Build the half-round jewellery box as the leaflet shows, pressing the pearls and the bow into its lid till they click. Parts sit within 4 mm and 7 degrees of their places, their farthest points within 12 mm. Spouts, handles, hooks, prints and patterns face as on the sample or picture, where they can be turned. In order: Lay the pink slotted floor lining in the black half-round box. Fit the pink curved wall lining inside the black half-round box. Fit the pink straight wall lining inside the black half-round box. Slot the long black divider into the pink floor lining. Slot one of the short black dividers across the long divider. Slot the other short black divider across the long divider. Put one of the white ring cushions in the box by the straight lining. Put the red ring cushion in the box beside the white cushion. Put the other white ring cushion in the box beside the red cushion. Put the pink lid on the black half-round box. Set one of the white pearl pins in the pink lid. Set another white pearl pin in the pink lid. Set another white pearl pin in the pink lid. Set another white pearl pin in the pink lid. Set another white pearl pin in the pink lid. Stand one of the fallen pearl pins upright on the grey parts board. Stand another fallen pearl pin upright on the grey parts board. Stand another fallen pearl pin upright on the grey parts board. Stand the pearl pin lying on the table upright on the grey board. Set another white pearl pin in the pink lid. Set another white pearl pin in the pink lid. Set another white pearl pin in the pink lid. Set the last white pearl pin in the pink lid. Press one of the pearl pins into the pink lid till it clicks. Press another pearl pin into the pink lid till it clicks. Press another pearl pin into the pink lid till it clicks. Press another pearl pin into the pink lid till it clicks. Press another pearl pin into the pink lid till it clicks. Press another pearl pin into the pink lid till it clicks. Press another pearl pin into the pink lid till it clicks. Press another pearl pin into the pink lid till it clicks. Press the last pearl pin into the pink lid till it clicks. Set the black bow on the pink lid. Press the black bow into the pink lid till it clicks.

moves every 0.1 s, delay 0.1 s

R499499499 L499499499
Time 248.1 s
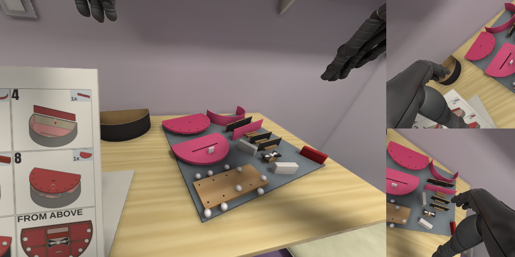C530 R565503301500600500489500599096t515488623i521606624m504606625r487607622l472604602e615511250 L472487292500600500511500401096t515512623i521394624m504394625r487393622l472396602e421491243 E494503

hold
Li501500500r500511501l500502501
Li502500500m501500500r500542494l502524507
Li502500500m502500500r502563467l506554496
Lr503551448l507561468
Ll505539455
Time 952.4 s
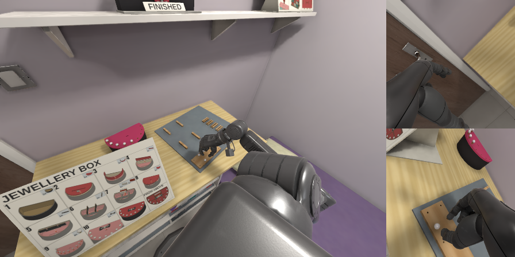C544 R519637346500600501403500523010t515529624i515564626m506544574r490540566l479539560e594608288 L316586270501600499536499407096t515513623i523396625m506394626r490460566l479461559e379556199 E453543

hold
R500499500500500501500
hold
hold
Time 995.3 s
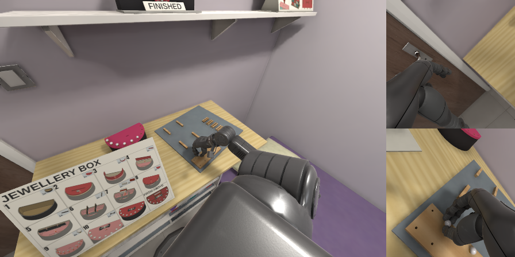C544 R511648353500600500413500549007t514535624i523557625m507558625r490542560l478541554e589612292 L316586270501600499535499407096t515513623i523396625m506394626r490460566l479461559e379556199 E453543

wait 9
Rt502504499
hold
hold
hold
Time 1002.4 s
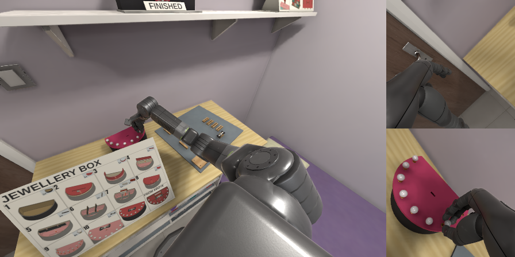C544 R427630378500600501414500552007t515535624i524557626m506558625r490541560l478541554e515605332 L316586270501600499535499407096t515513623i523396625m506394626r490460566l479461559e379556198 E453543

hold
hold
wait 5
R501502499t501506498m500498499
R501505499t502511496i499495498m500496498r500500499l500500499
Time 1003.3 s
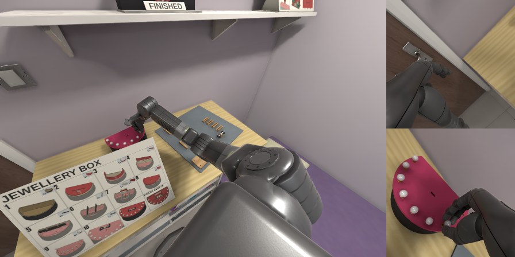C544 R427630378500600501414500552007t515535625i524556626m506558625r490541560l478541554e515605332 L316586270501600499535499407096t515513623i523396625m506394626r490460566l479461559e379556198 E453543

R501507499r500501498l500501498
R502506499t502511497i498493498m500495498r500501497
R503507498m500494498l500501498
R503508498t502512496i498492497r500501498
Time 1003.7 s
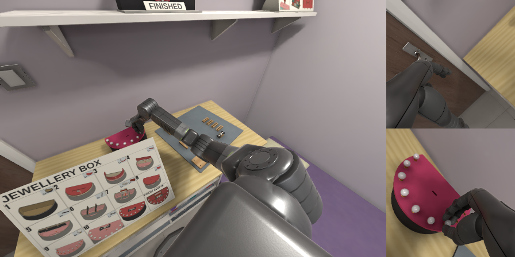C544 R427631378500600501414499552005t515537624i524556625m506557625r490542558l478541553e515606332 L316586270501600499535499407096t515513623i523396625m506394626r490460566l479461559e379556199 E453543

R503508499t502514495m500494497
Rt502516495i498492497
R502505500l501500499
R502503500t502515495m499494498
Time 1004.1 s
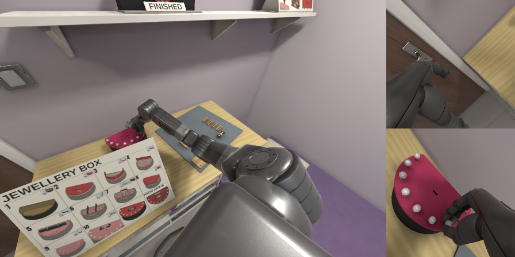C544 R427632378499600501414498552005t515537624i523555625m507556624r490543557l478542552e515607332 L316586270501600499535499407096t515513623i523396625m506394626r490460566l479461559e379556199 E453543

R502501500
R501500500
hold
hold
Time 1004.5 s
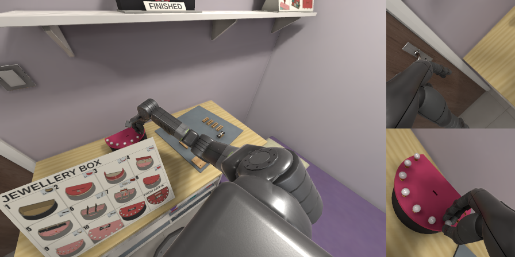C544 R427632378500600501414499552005t515537624i523556626m506557625r490543556l478542551e515606332 L316586270501600499535499407096t515513623i523396625m506394626r490460566l479461559e379556199 E453543

hold
hold
hold
hold
hold
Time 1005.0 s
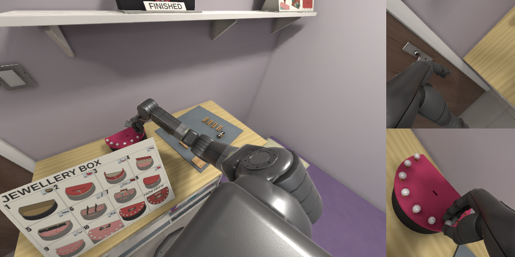C544 R427632378500600501414499552005t515537624i523556626m506557625r490543556l478542551e515606332 L316586270501600499535499407096t515513623i523396625m506394626r490460566l479461559e379556199 E453543

hold
hold
hold
hold
Rt501515495
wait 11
Rt500510497i499494498m500496499
R502500500t500503499i500498499m500499499
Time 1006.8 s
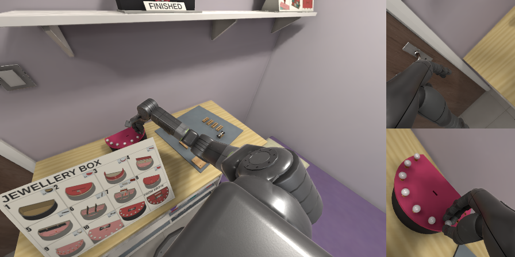C544 R427632378500600501414499552005t515537624i523556626m506557625r490543556l478542551e515606332 L316586270501600499535499407096t515513623i523396625m506394626r490460566l479461559e379556199 E453543

Rt500499500i500501500m500501500
Rt500499500i500502500m500501500
Rt500498500i499502500m500502500
Rt500498500i500503500m500502500
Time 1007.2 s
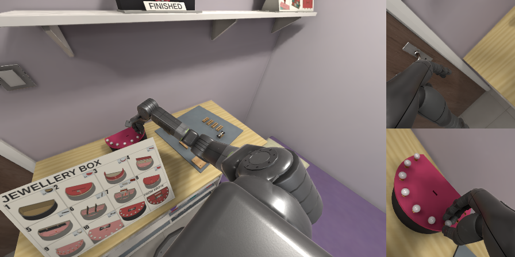C544 R427632378500600501414500552008t515535625i523558626m506558625r490543556l478542551e515606332 L316586270501600499535499407096t515513623i523396625m506394626r490460566l479461559e379556199 E453543

Rt500496500i500504500m500504500
Ri500504500m500503500r500499502l500499501
Ri500503500l500498504
Rr500498506l500499503
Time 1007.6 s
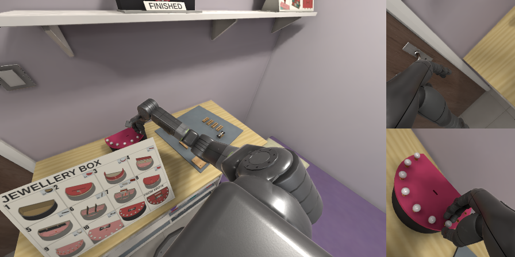C544 R427632378500600500414500552015t515531625i523562626m506562625r490543557l478542551e515606332 L316586270501600499535499407096t515513623i523396625m506394626r490460566l479461559e379556198 E453543

Ri501500500r500500504l501499505
Rr500499503
Rr500500502l500500503
Rr500500502l500500502
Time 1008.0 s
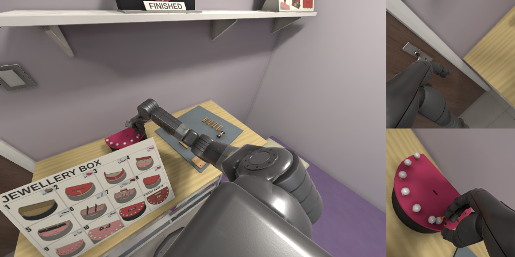C544 R427632378500600501414500552017t515531625i524563626m506562625r490541562l479540556e515606332 L316586270501600499536499407096t515513623i523396625m506394626r490460566l479461559e379556198 E453543

R501497500r500500502l500500502
R501492500r500500502
R503485499
R511480498r500499501l500499501
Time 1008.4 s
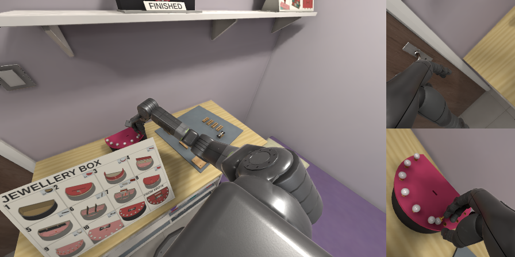C544 R427631378500600501414500552017t515531625i524563626m506562625r490541564l479540559e515606332 L316586270501600499535499407096t515513623i523396625m506394626r490460566l479461559e379556198 E453543

R522479496r500499501
R538485492500499500500
R550492489
R556496489
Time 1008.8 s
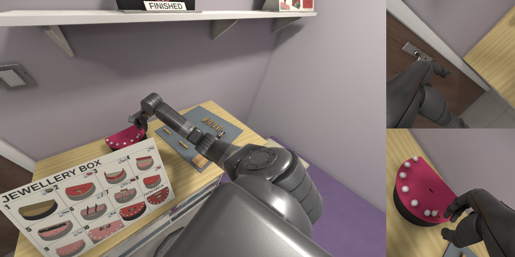C544 R438623376500600501414499551017t515531625i524563626m506562625r490540566l478539560e527608333 L317586270501600499535499407096t515513623i523396625m506394626r490460566l479461559e380556198 E453543

R556497489
R556500488
R556502488
R556504488499499500500
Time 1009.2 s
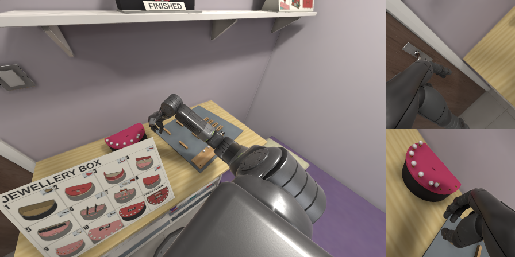C544 R457623372499600501414499551017t515531625i524563625m506562625r490540566l478539560e542610332 L316586270501600499535499407096t515513623i523396625m506394626r490460566l479461559e379556199 E453543

R556507489e552500481
R555510489e551500476
R554512488499499499500e548498473
R553515488
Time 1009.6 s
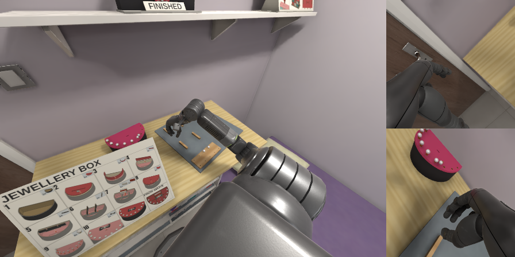C544 R482626367499600501413499550017t515531625i524563626m506562625r490540566l478539560e569610321 L316586270501600499535499407096t515513623i523396625m506394626r490460566l479461559e379556199 E453543

R553517489
R552518489
R551519489
R548520489
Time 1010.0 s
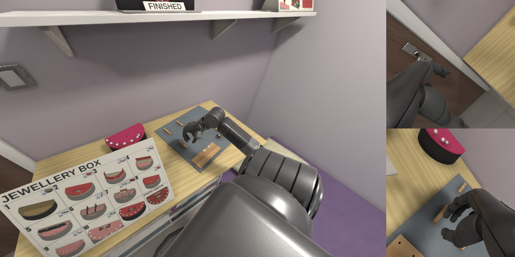C544 R501632364499600500413499550017t515531625i524563625m506562625r490540566l478539560e582610310 L316586270501600499535499407096t515513623i523396625m506394626r490460566l479461559e379556199 E453543

R542522491
R526524494500499499500e508504472
R511525497e500506484
R501520499
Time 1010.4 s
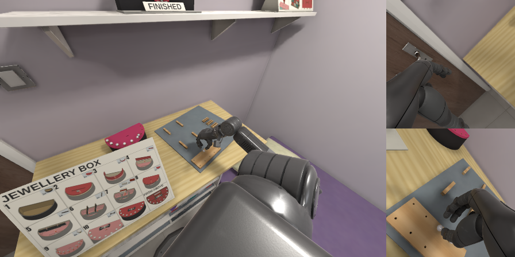C544 R518643360500600500413499549017t515531625i524562625m506562625r490540566l478539560e590610293 L316586270501600499535499407096t515513623i523396625m506394626r490460566l479461559e379556199 E453543

R500514500
hold
R500501500
hold
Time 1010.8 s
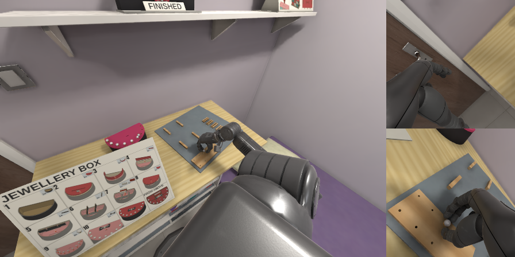C544 R518648360500600500413500549017t515531625i524562625m506562625r490540566l478539560e590611292 L316586270501600499535499407096t515513623i523396625m506394626r490460566l479461559e379556199 E453543

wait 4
R499500500
hold
R499500500
hold
hold
Rt501501500
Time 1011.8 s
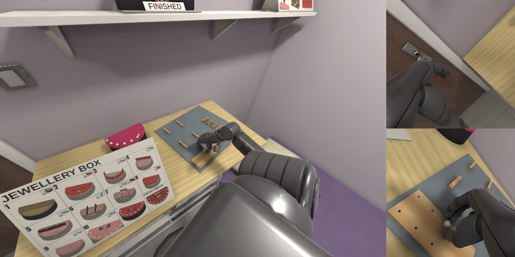C544 R518648360500600500413500549017t515530625i524562625m506562625r490540566l478539560e589611293 L316586270501600499535499407096t515513623i523396625m506394626r490460566l479461559e379556199 E453543

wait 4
Rt500502500i500498500
Rt500506500i500495500m500496501
Ri500494500
Rt500506500i500494500m500495500
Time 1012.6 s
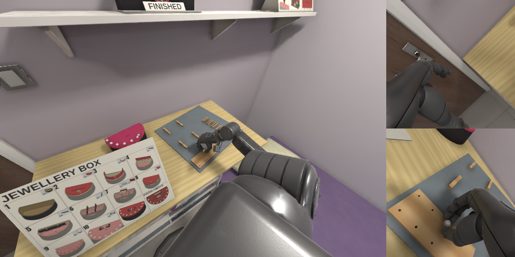C544 R518648360500600500413500549012t515533625i524559626m506561626r490540566l478539560e589611293 L316586270501600499535499407096t515513623i523396625m506394626r490460566l479461559e379556199 E453543

Rt500506500i500494500m500494500
Rt500501499i500499499m500494499
R500500500t501506498i499497499m500498499
Rt501509497m500498498r500500497l501501498
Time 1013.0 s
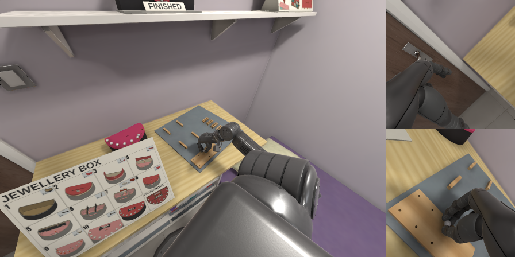C544 R518648360500600500413500549007t515535625i524556626m506557626r490540566l478539560e590611293 L316586270501600499535499407096t515513623i523396625m506394626r490460566l479461559e379556199 E453543

Rt501508498m500500499
Rt500506499i499497499m500498499r500500497l501500497
Rt500505498r500501498l500500498
Rm500497498r500501498l500500498
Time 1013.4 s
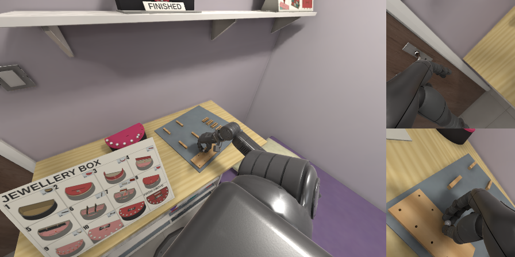C544 R518648360500600500413500549006t515536625i524557626m506558626r490540563l479539557e589611293 L316586270501600499535499407096t515513623i523396625m506394626r490460566l479461559e379556199 E453543

hold
hold
hold
hold
hold
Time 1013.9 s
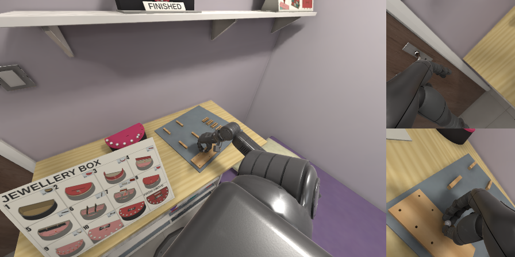C544 R518648360500600500413500549006t515536624i524556626m506558625r490541561l479539556e589611293 L316586270501600499535499407096t515513623i523396625m506394626r490460566l479461559e379556199 E453543

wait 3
R500499500
R500495500
R499489500
R495482501
R487478504
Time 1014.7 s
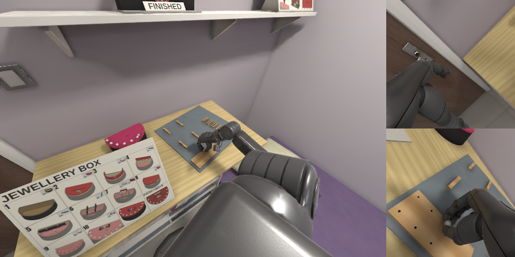C544 R517646360500600500413500549006t515536624i524556626m506558625r490541561l479539556e590611293 L316586270501600499535499407096t515513623i523396625m506394626r490460566l479461559e379556199 E453543

R473476508
R460477512500501500500
R453477514
R451477515e466501543
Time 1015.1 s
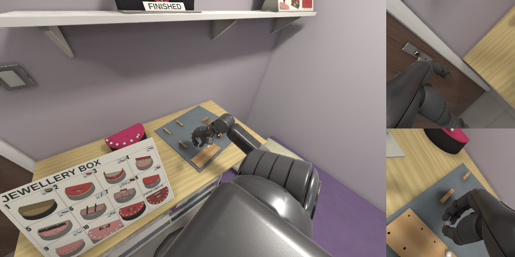C544 R507637363500600500413500549006t515536624i524556626m506558625r490541561l479539556e585610304 L316586270501600499536499407096t515513623i523396625m506394626r490460566l479461559e379556199 E453543

R451478515500501501500
R449478515
R449480515
R448482515501500501500t501506499r499500499l500501499
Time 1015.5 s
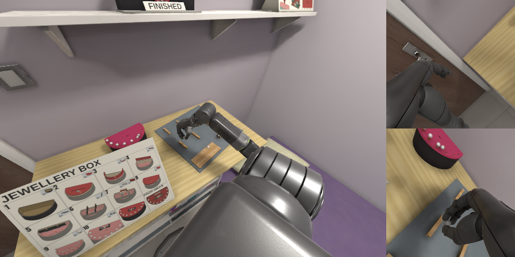C544 R487629369500600500413500550006t515536624i524556626m506558625r490541561l479539556e570610321 L316586270501600499536499407096t515513623i523396625m506394626r490460566l479461559e379556199 E453543

R447486515
R447489515501501501500t501507498i499496498l500501499
R447492515r500501499l500500499
R446494515
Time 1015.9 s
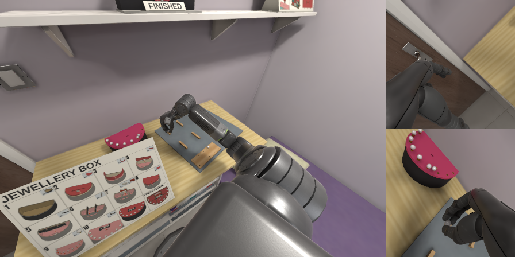C544 R466623375500600500414500551006t515536625i524556626m506558625r490541560l478540555e550608332 L316586270501600499536499407096t515513623i523396625m506394626r490460566l479461559e379556199 E453543

R447498515
R447500515501501501500
R448502515
R450503515
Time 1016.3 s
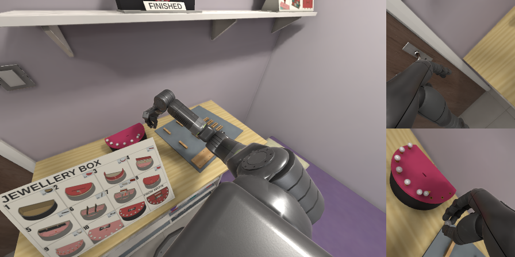C544 R441622382500600500414500552006t515536624i524556625m506558625r490542560l478540554e523603337 L316586270501600499536499407096t515513623i523396625m506394626r490460566l479461559e379556198 E453543

R461508512
R474514508
R488516503
R497513501501501501500
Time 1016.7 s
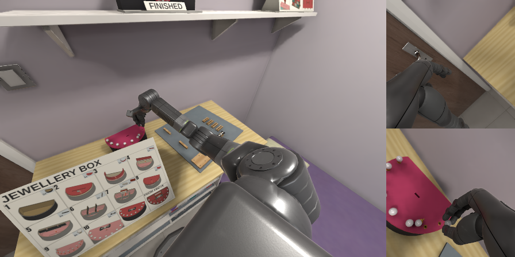C544 R427626387500600501414500552006t515536624i524556625m506558625r490542560l478540554e513600336 L317586270501600499536499407096t515513623i523396625m506394626r490460566l479461559e380556198 E453543

R501507500t500505499i499497499m500498499
R501503500
R501501500
Rr500500501
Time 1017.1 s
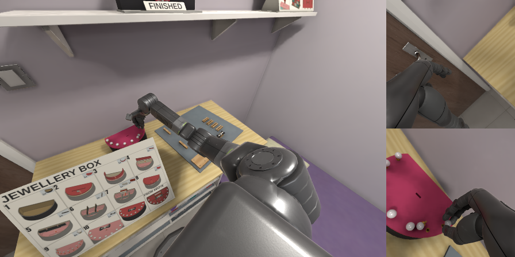C544 R425630387499600501415499552006t515536625i524556625m506558625r490542560l478540554e511601335 L316586270501600499536499407096t515513623i523396625m506394626r490460566l479461559e379556198 E453543

Rl501500501
hold
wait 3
R502499499
R503499499
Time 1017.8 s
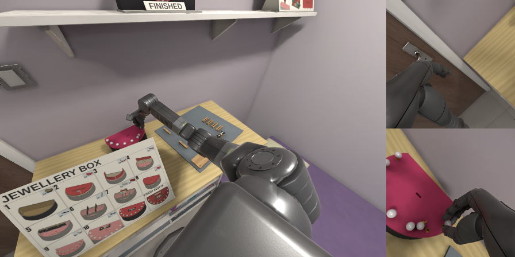C544 R425630387499600501415499552006t515536625i524556625m506558625r490542561l479540555e512601335 L317586270501600499535499407096t515513623i523396625m506394626r490460566l479461559e379556198 E453543

hold
hold
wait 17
R501499500
R500501500499500499500t501509497i499496499m500496499
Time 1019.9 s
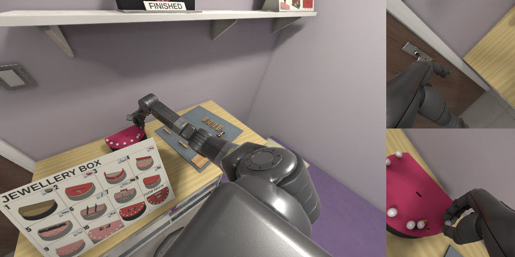C544 R426630387499600501415499552006t515536625i524556625m506558625r490542561l479540555e512601335 L317586270501600499535499407096t515513623i523396625m506394626r490460566l479461559e379556198 E453543

R500504500498500498500t502512496i499494498m500495498r500500498l500501498
R501506500
R502507499m499494498r500501497
R502507498t501512496l500501498
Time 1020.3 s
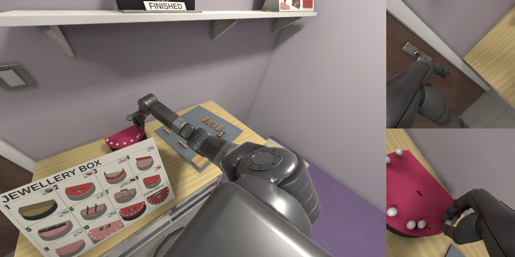C544 R426631387501600500415501552005t515537624i524556625m506558625r490542559l478541553e511600335 L316586270501600499536499407096t515513623i523396625m506394626r490460566l479461559e380556198 E453543

R503508498t501513496i498493498m500493498r500501498
Rt501515495i498492497m500493497
Rt502515495r500500498l500500499
R502505499
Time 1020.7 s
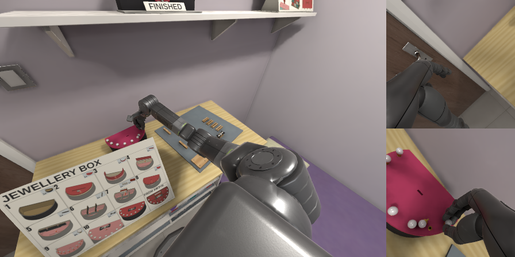C544 R426632387500600500415500552004t515538624i524556625m506557625r490543557l478542551e511601335 L316586270501600499535499407096t515513623i523396625m506394626r490460566l479461559e379556199 E453543

R501503499
R501501500
R501499500
hold
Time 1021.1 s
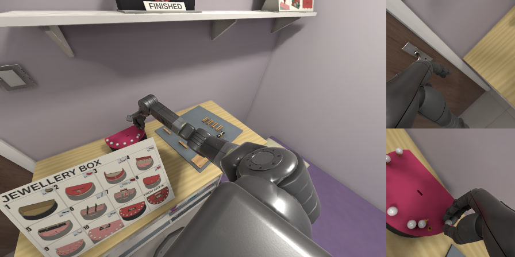C544 R426632387501600500415501552004t515538624i524556625m506557625r490543556l478542551e511601335 L316586270501600499535499407096t515513623i523396625m506394626r490460566l479461559e379556199 E453543

hold
hold
hold
hold
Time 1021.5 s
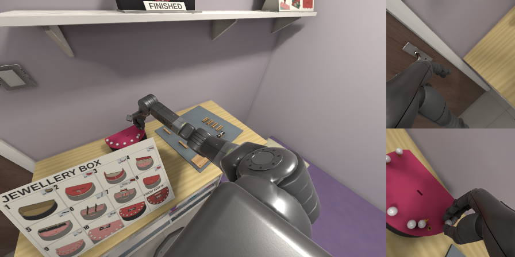C544 R426632387501600500415501552004t515538624i524556625m506557625r490543556l478542551e511601335 L316586270501600499536499407096t515513623i523396625m506394626r490460566l479461559e379556199 E453543

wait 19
R501501499
R501503499t502518494i498491497m500491496
R502505499t502518493i498490496m500490495
R503508498
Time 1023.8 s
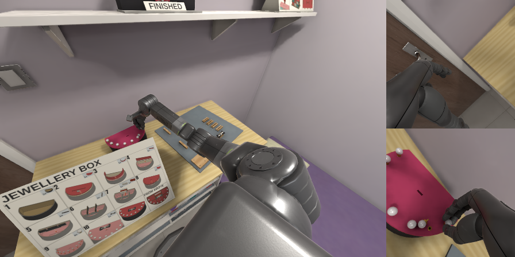C544 R426632387501600500415501552004t515538624i524556625m506557625r490543556l478542551e511601335 L316586270501600499535499407096t515513623i523396625m506394626r490460566l479461559e379556199 E453543

R504510498t502518493
R504512498
hold
hold
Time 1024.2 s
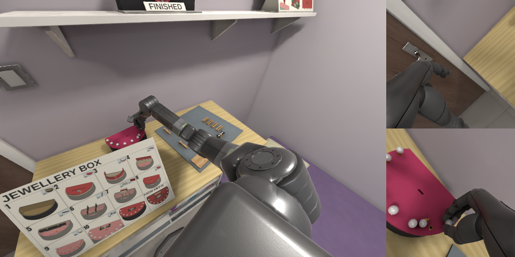C544 R426633387500600501415500552003t515538624i524555625m506556624r490543556l478542551e511602335 L316586270501600499535499407096t515513623i523396625m506394626r490460566l479461559e379556199 E453543

R502507499
R502504499t502519493m500492497
R501501500
R501499500
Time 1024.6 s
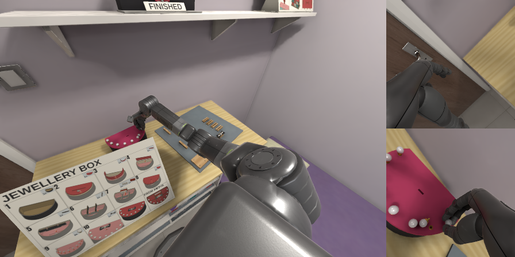C544 R426633387500600500415500552003t515538624i525555625m506556624r490543556l478542551e511601335 L316586270501600499535499407096t515513623i523396625m506394626r490460566l479461559e379556199 E453543

hold
R501500499
hold
hold
hold
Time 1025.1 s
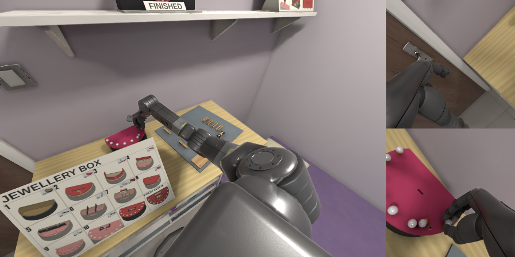C544 R426632387501600500415501552003t515538624i525555625m506557625r490543556l478542551e511601335 L316586270501600499536499407096t515513623i523396625m506394626r490460566l479461559e379556199 E453543

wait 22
Rt503519493m499491496
hold
hold
hold
hold
hold
hold
hold
hold
hold
hold
hold
hold
hold
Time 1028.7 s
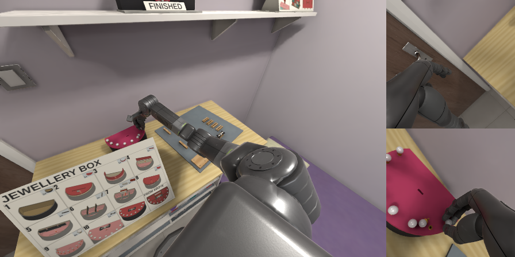C544 R426632387501600500415501552003t515538624i525555625m505557625r490543556l478542551e511601335 L316586270501600499535499407096t515513623i523396625m506394626r490460566l479461559e379556199 E453543

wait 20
Rt504518493i497489496
hold
hold
hold
hold
hold
hold
hold
hold
hold
hold
hold
hold
hold
hold
hold
Rt502511496i498493497m500495498
R501500500t500502500i500499500m500499500
Rt500499500i500501500m500501500
Rt500499500i500502500m500502500
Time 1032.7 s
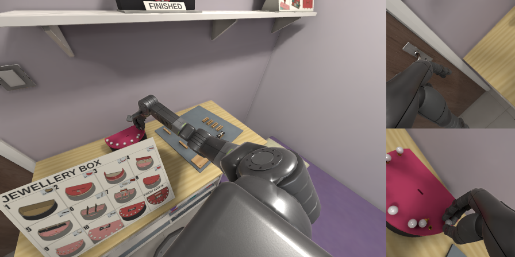C544 R426632387501600500415501552004t515537624i525556625m505557625r490543556l478542551e511601335 L316586270501600499535499407096t515513623i523396625m506394626r490460566l479461559e379556199 E453543

Rt500499500i500502500m500502500
Rt500498500i500503500m500503500
Rt500495500i500506500m500506500r500499502l500499502
Ri499506500r500499504l500499503
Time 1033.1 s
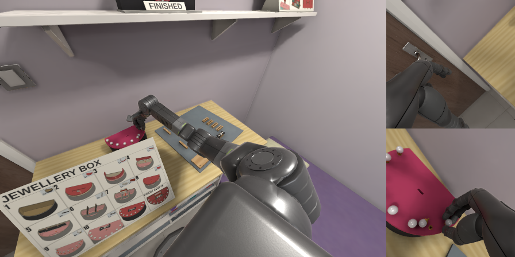C544 R426633387501600500415501552011t515534625i525559625m505561625r490542556l478542551e511601335 L316586270501600499535499407096t515513623i523396625m506394626r490460566l479461559e379556198 E453543

Ri499506500m501502500r500497505l501498506
Ri498504500r500499506l501499504
Ri499501500
Ri500499500r500500504l500500502
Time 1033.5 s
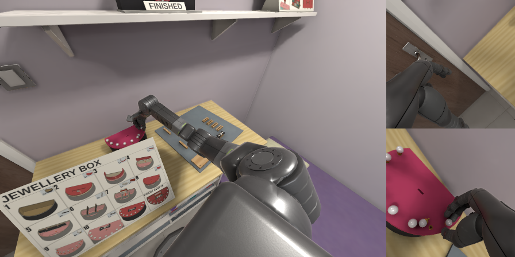C544 R426633387501600500415501552018t515531624i523565625m506563625r490540562l478540556e511601335 L316586270501600499535499407096t515513623i523396625m506394626r490460566l479461559e379556198 E453543

Ri501498500
Rr500500502l500500502
R501497499
R501493499
R501487499501499500500
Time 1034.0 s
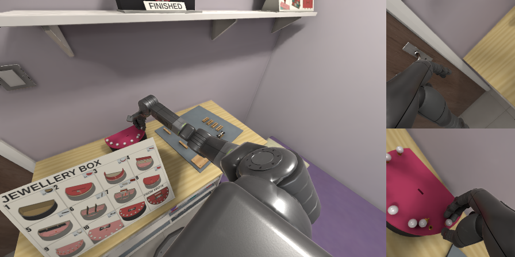C544 R426632387501600500415501552017t515531624i524563625m506563625r490540566l478540559e511601335 L317586270501600499535499407096t515513623i523396625m506394626r490460566l479461559e380556198 E453543

R501482499502497499500l501499501
R501482497504493498500
R500488494507488496500
R500494491509485495500
